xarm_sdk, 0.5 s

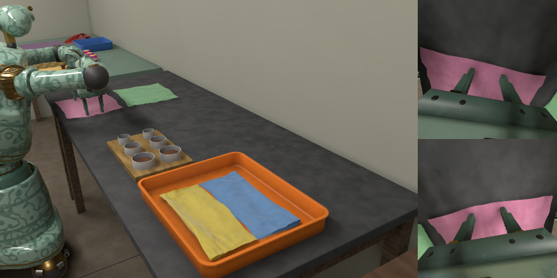R 436 -133 14, 1 0 -100, -100 0 -1, 56. L 437 119 14, 0 1 -100, 100 0 0, 56. Base. Camera 84 -1830 606, 44 80 -41, 87 -50 -4
right.set_servo_cartesian([435.8, -132.7, 13.6, -179.7, -0.2, -89.9])
right.set_gripper_position(434)
left.set_servo_cartesian([437.5, 118.9, 13.5, -179.8, -0.4, 90.1])
left.set_gripper_position(435)
base.move(0.0, 0.0, 0.0)

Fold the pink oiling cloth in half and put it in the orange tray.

right.set_servo_cartesian([435.8, -132.2, 9.0, -179.7, -0.1, -89.9])
right.set_gripper_position(411)
left.set_servo_cartesian([437.1, 118.6, 9.2, -179.4, -0.3, 90.1])
left.set_gripper_position(412)
